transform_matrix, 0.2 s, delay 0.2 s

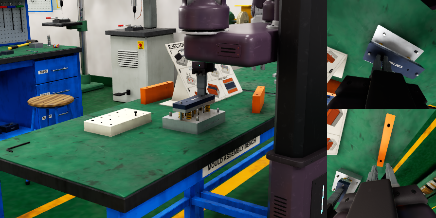R 329 -453 179, 1 0 -100, -63 -78 -1, 26. L 381 -170 116, -1 0 -100, -44 90 0, 9. Base. Camera -757 1122 487, 70 -67 -25, -70 -72 -2
right matrix: 0.777 -0.629 0.007 0.329 -0.629 -0.777 0.003 -0.453 0.004 -0.007 -1.000 0.179; gripper: 0.026
left matrix: -0.898 -0.439 -0.005 0.381 -0.439 0.898 0.000 -0.170 0.005 0.002 -1.000 0.116; gripper: 0.009
base: 0.000 0.000 0.000

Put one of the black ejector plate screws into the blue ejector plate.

right matrix: 0.777 -0.629 0.006 0.329 -0.629 -0.777 0.003 -0.453 0.003 -0.006 -1.000 0.179
left matrix: -0.896 0.445 -0.006 0.381 0.445 0.896 0.000 -0.169 0.006 -0.003 -1.000 0.114; gripper: 0.000
